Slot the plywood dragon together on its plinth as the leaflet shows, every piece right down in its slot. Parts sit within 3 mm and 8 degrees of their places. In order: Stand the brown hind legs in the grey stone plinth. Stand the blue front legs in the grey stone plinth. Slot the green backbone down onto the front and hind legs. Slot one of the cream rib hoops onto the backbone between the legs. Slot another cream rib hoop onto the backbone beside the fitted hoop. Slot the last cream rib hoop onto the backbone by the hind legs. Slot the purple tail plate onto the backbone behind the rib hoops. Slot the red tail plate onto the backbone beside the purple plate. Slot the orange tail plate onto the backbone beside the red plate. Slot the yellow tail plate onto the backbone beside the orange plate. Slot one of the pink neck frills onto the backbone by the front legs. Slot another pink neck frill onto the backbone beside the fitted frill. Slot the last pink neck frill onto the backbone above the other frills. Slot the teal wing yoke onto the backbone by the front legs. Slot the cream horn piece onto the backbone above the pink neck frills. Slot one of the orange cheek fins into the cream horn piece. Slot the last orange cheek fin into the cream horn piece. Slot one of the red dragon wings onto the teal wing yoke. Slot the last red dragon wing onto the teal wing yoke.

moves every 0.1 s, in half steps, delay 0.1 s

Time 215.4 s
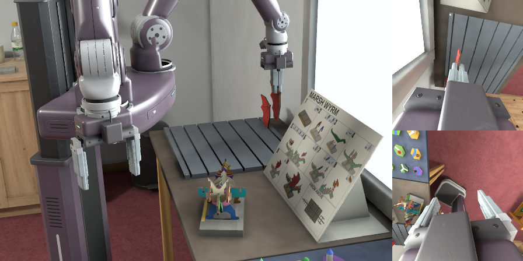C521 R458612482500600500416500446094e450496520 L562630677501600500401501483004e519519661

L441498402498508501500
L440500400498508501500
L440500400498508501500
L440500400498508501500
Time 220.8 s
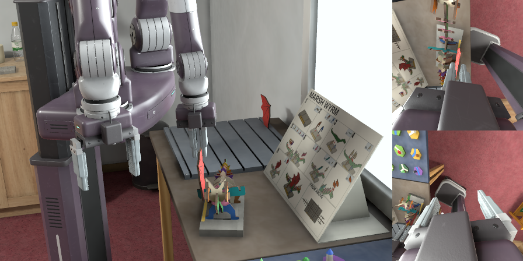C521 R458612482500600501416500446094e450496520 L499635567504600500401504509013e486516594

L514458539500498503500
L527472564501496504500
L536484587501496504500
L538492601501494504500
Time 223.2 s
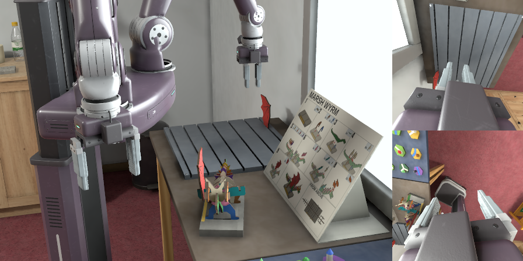C521 R458612482500600501416500446094e450496520 L544626685499600499401499488026e509512664

L537500606503496498500
L536502605504494499500
L536502605503494500500
L536508605502494499500
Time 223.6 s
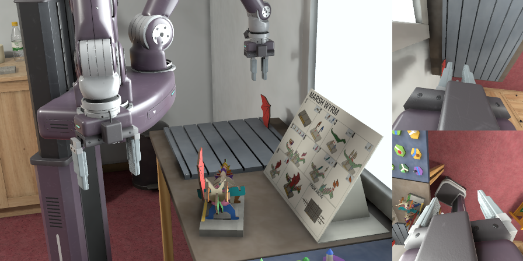C521 R458612483500600501416500446094e450496520 L552627707499600499401499484026e513519676

L534524601502494499500
L532544593
L526568573502496499500
L518584552
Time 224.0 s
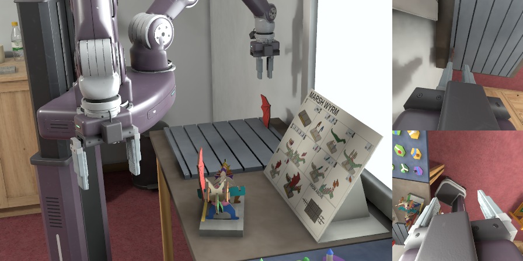C521 R458612483500600501416500446094e450496520 L559633727499600499402499481026e518533688

L509584530
L505568514
L500540503
hold
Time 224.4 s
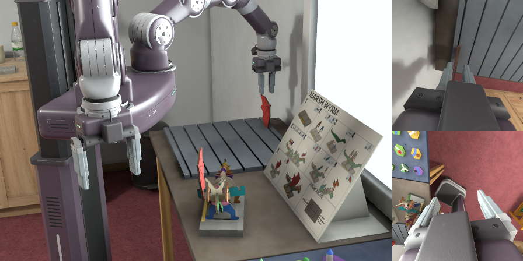C521 R458612483500600500416500446094e450496520 L561649733500600499402499480026e521550694

hold
hold
L500498500
hold
L500504500
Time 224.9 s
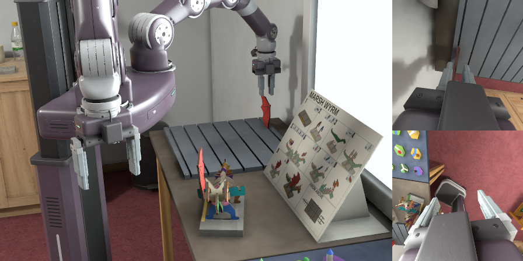C521 R458612483500600500416500446094e450496520 L561650733500600499402500480026e521551694

L502514499
L504524499
L502532499
L500530500
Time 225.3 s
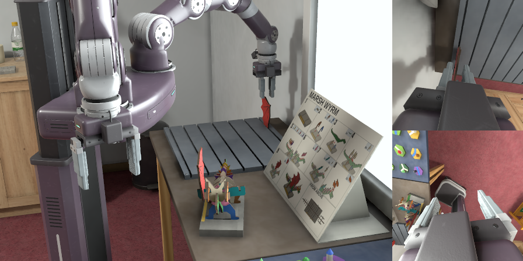C521 R458612483500600500416500446094e450496520 L562653733500600499402500480026e522554694

L497524500
L497514500
L499508498
hold
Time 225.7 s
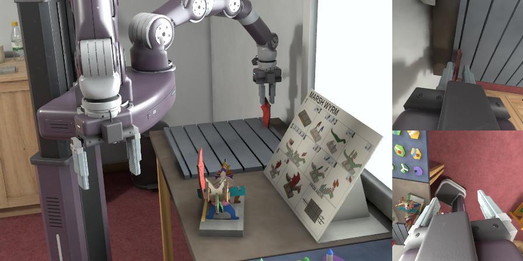C521 R458612483500600500416500446094e450496520 L562658733500600499402500480026e522558695

L499500498
L497500500500500500474
hold
hold
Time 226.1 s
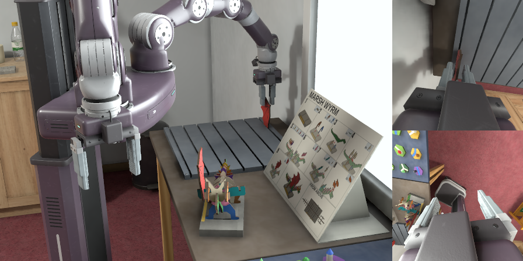C521 R458612483500600500416500446094e450496520 L562659733500600499402500480026e523559695

hold
L499494498
L499476498
L499454498
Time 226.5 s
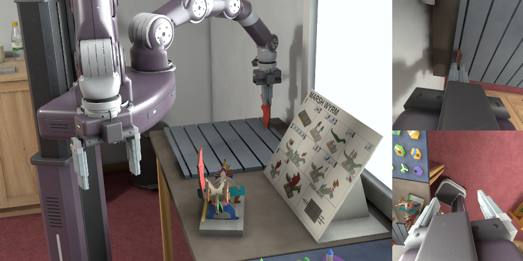C521 R458612483500600500416500446094e450496520 L562659733500600499402500480004e522559695

L498428494
L495410486
L492402471
L488406452498502501500
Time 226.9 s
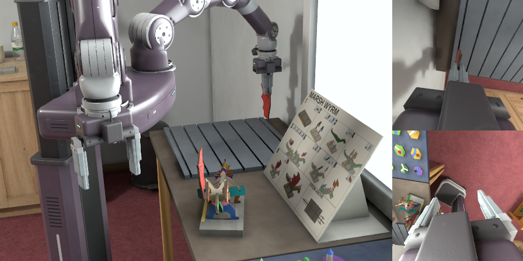C521 R458612483500600500416500446094e450496520 L562646732500600500402500480004e521547693

L481422430498504501500
L478442412500506500500
L475466397500506500500
L474484393498506501500
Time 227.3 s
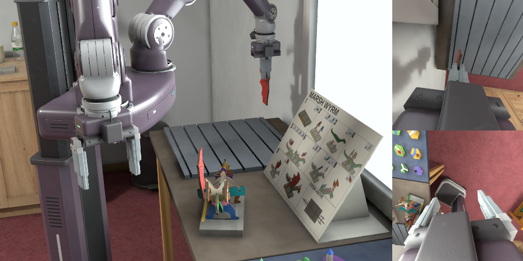C521 R458612483500600500416500446094e450496520 L559630719501600500402501482004e517529683

L473496391498506501500
L472500389498506501500
L470500391498506501500
L471498392498506501500
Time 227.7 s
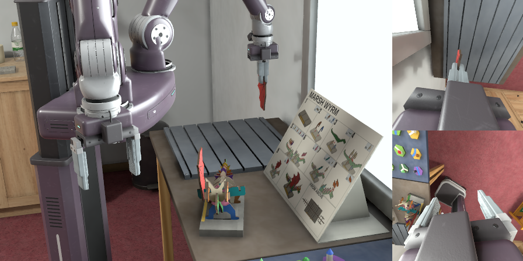C521 R458612483500600500416500446094e450496520 L553628696501600501401501486004e514518671

L472498389498506501500
L473500391498506501500
L473500391497506500500
L473500391496506501500
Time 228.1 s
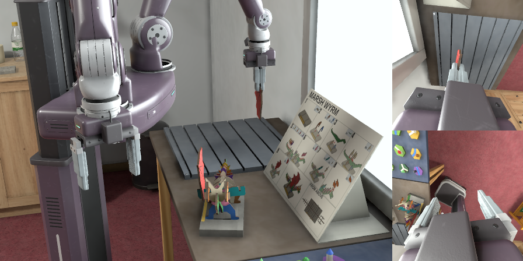C521 R458612482500600500416500446094e450496520 L548628673500600501400501490004e511512658

L473500391
L471500392498506501500
L471500392498506501500
L472500389497506500500
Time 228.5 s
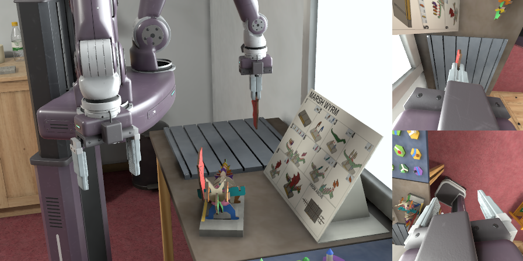C521 R458612482500600500416500446094e450496520 L543628651500600501400500494004e509509646

L472500389497506500500
L473498391496506501500
L473498391497506502500
L473500391498506501500
